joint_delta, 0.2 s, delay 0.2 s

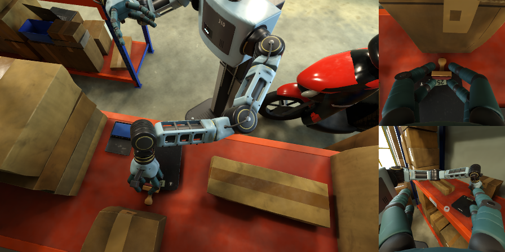R joints 52 33 -17 106 120 -80 55, 426 -59 343, -13 98 -17, 99 13 1, 112, tips 19 -66 131, 19 66 131, -19 66 131, -19 -66 131. L joints 76 34 -57 64 -142 93 -27, 674 359 125, 38 37 -85, 71 -71 0, 23, tips 19 19 131, 19 -20 131, -19 -19 131, -19 19 131. Torso joints 835. Camera 581 489 771, -22 -33 -92, -83 56 0

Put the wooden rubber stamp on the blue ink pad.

L478499493482496462499554t500529500i500471500m500470500r500530500
